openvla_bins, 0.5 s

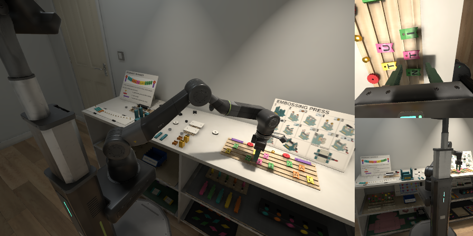R 429 201 871, -1 87 49, -52 41 -75, 57. Base. Camera 654, 1 -87 -49

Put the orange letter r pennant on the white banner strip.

129 129 128 128 128 128 132 128 23 128
